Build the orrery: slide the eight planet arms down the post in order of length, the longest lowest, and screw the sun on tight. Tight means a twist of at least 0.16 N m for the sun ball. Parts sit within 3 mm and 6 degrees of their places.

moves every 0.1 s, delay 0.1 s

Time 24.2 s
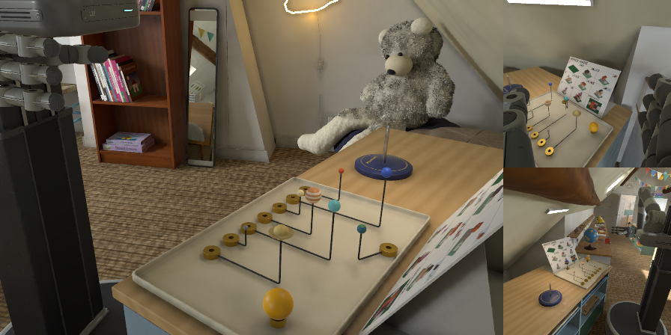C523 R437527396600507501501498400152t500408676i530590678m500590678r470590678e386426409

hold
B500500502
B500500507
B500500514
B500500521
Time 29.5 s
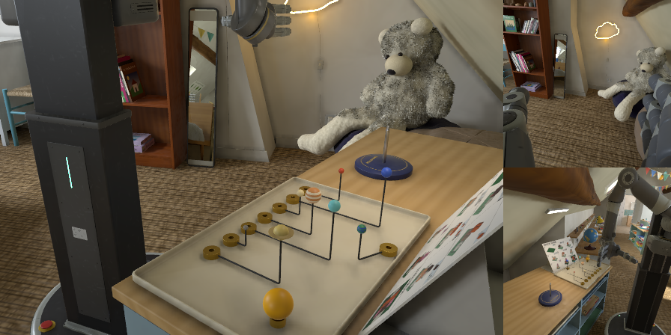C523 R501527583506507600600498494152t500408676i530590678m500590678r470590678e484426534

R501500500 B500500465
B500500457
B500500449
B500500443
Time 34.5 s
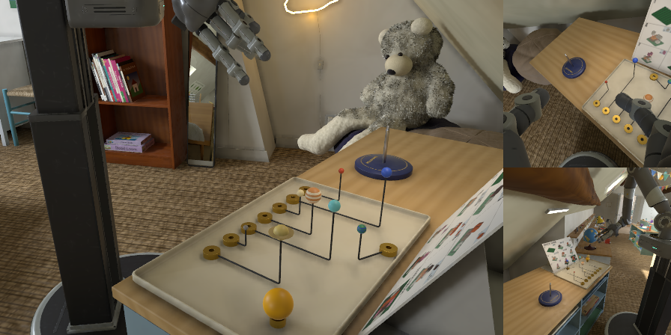C523 R498529478577559524504534406088t500437676i530625657m500548677r470625657e458400504

R507500508503512514500t500510500m500489487
R507501507503513513500t500510500m500496493
R508501507502514512500t500511493m500497498
R508501508502515511500t500512488
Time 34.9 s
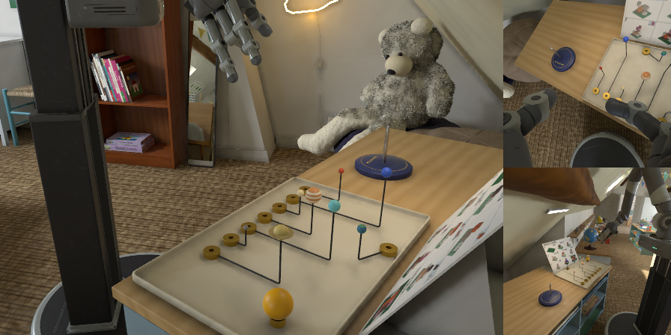C523 R501529481567573514479536409062t500447676i530625657m500533661r470625657e455393520

R508501508503516511500t500512484e487491527
R508501507503516510500t500511489m500497499
R509501507503516509500t500509498i500497503m500488495r500497503
R508502508503517508500t500497502i500500499m500501500r500500499
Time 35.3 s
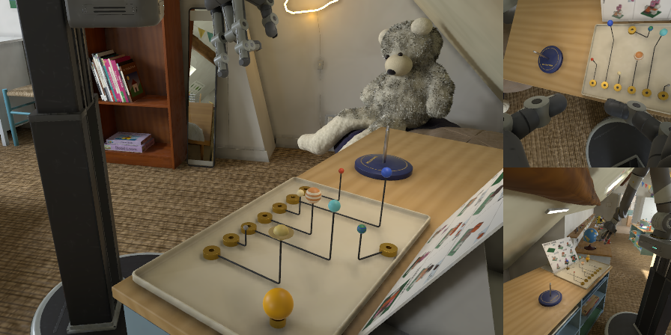C523 R504530484556583502452535419045t500464661i530625657m500531660r470625657e449389532

R508502508502517507500t500498498i500500499r500500499
R509501508502517506500t500499496i500502498m500506502r500502498
R509501508503518505500t500500499i500501500m500498499r500501500
R509502508503518504500t500506500i500497503m500486495r500497503
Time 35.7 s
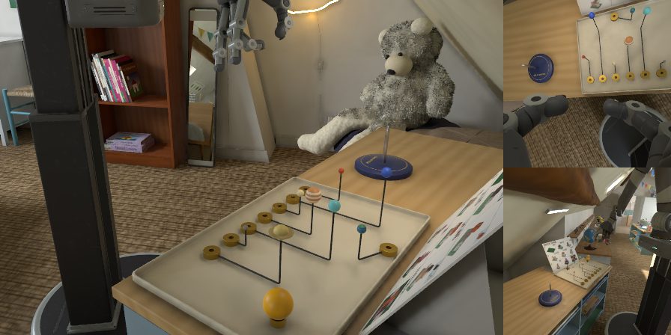C523 R507531487546589492429531436043t500465659i530624657m500531660r470624657e445388538

R508502508503518504500t500499500i500499501m500499500r500499501
R508502507503517503500t500501499i500501499m500505502r500501499
R507502506502515502500t500499499i500502498r500502498
R504501504501509501500
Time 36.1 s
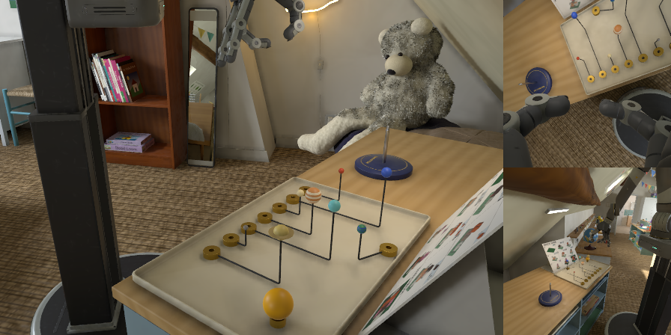C523 R511532490537592485413529459038t500466659i530624658m500527659r470624658e447389545

hold
R500499499500501500500
R500500499
hold
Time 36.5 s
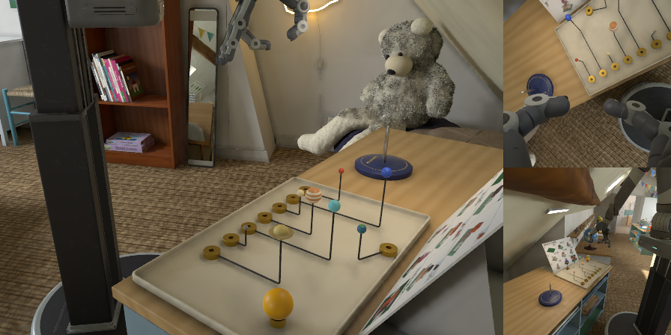C523 R512532491535592483410528467041t500466658i530625657m500531660r470625657e449390549

hold
R499502500
R500506500e500507502
R500510500e499512503
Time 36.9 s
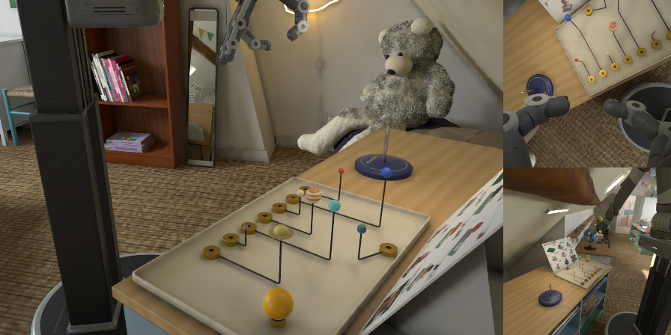C523 R512533491535592483410528467041t500466658i530625657m500531660r470625657e450391549

R500514500e499516501
R500518500e500518499
R500523500e503521498
R500526500e506522497
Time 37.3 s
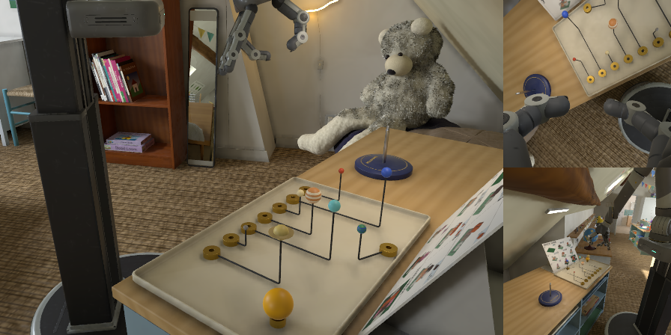C523 R512539491535592483410528467041t500466658i530625657m500531660r470625657e450397549

R500523500e503521498
R500519500e499519500
R499518500e499519500
R500520500e500519499
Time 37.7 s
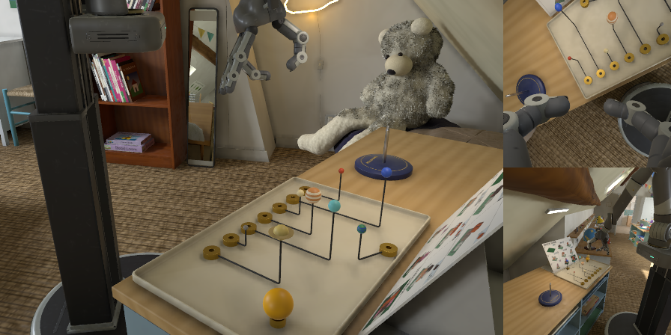C523 R512549491535592483410528467041t500466658i530625657m500531660r470625657e451406548

R500519500e499520500
R500519500e500520501
R500519500e500519500
R500520500e501520499
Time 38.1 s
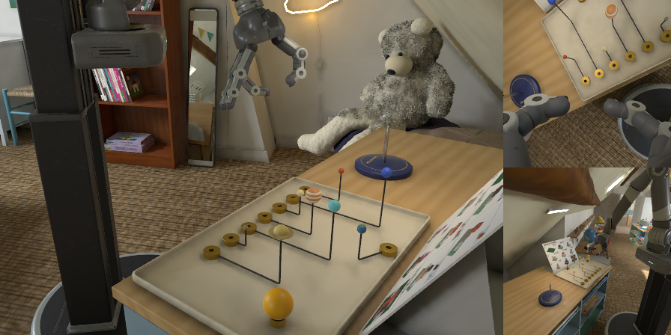C523 R512558491535592483410528467041t500466658i530625657m500531660r470625657e451415549

R500520500e500520500
R500519500e499520500
R500519500e499520500
R500519500e499520500
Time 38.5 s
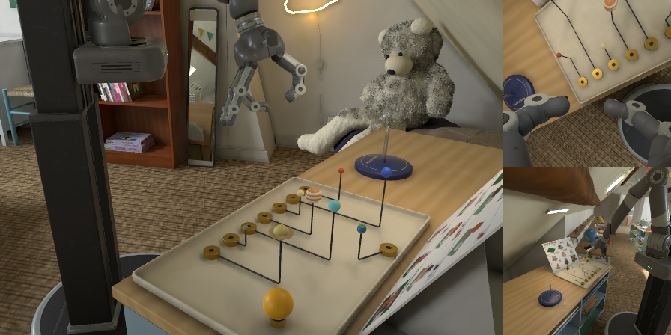C523 R512567491535592483410528467041t500466658i530625657m500531660r470625657e451423548

R500520500e500520500
R500521500e501520500
R500521500e501520500
R500520500e500520500
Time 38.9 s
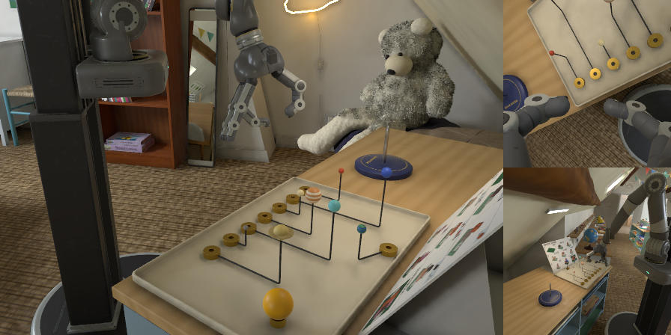C523 R512577491535592483410528467041t500466658i530625657m500531660r470625657e451435548

R499519500e499520500
R499519500e499520500
R500519500e499520500
R500520500e500520500
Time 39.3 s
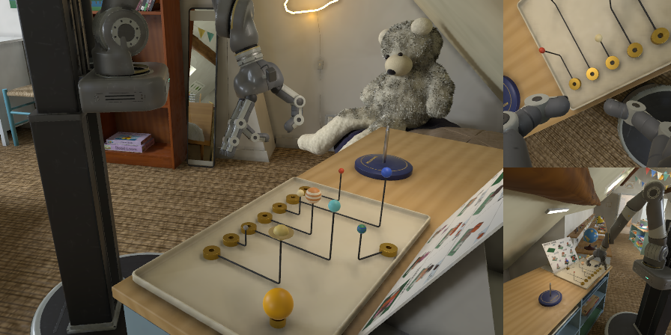C523 R512585491535592483410528467041t500466658i530625657m500531660r470625657e451441548

R500520500e501520500
R500519500e500519500
R500516500e497518502
R500511500e494516503
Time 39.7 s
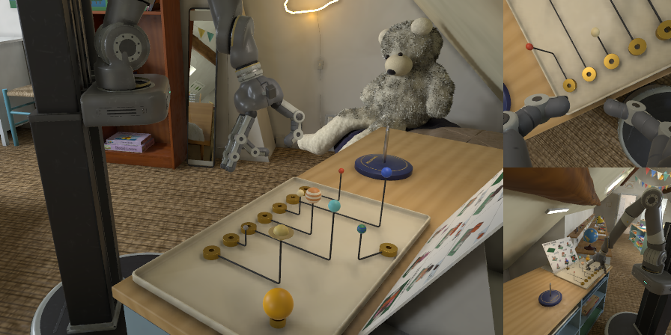C523 R512594491535592483410528467041t500466658i530625657m500531660r470625657e451450548

R500507500e496510502
hold
hold
R500500500
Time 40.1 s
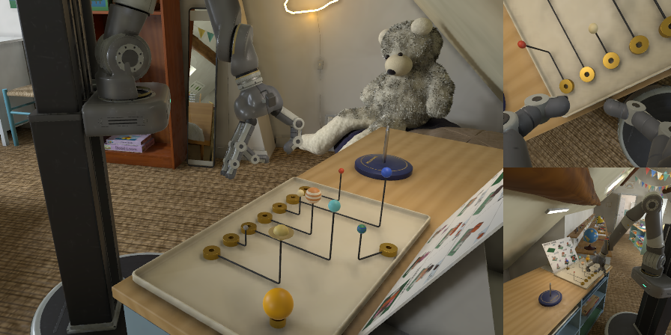C523 R512597491535592483410528467041t500466658i530625657m500531660r470625657e449455549

hold
hold
R506509497503500505500
R511519494505500511500
R514525493506500514500e555533512
